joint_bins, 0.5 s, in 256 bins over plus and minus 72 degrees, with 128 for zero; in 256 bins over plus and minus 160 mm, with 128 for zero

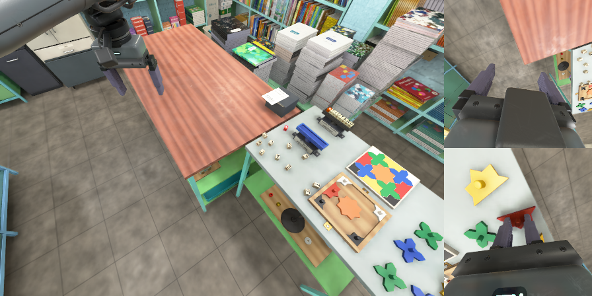R joints 6 122 -66 93 -29 30 -14, 171 -738 823, 0 0 -100, -98 -21 0, 28. L joints 134 4 -147 53 -84 64 119, 604 214 1128, 0 0 -100, 0 -100 0, 94. Torso joints 539. Base. Camera 229 -1 1418, 53 -1 -85, -2 -100 0

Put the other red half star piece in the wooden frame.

128 128 128 128 128 128 128 0 128 128 128 128 128 128 128 255 128 128 128 128
